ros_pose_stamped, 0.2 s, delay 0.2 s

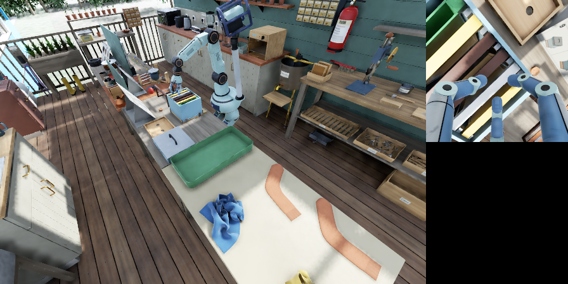R 423 -29 218, 25 0 -97, 28 -96 7, 37, tips 0 -26 147, 23 14 147, -23 14 147. Base. Camera 1001 1306 984, -41 -58 -70, -79 61 -5
pose: {position: {x: 0.4229, y: -0.0291, z: 0.2176}, orientation: {x: 0.981, y: 0.146, z: 0.124, w: 0.016}}
gripper: {position: 0.0375}
thumb: {thumb_x: 0.0000, thumb_y: -0.0262, thumb_z: 0.1468}
index: {index_x: 0.0235, index_y: 0.0136, index_z: 0.1468}
middle: {middle_x: -0.0232, middle_y: 0.0136, middle_z: 0.1470}
base: {forward: 0.0000, left: 0.0000, turn_left: 0.000}

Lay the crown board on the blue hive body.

pose: {position: {x: 0.4565, y: -0.0118, z: 0.2231}, orientation: {x: 0.945, y: 0.274, z: 0.172, w: 0.048}}
thumb: {thumb_x: 0.0000, thumb_y: -0.0262, thumb_z: 0.1464}
index: {index_x: 0.0236, index_y: 0.0140, index_z: 0.1470}
middle: {middle_x: -0.0233, middle_y: 0.0137, middle_z: 0.1469}
base: {forward: 0.0000, left: 0.0001, turn_left: 0.000}
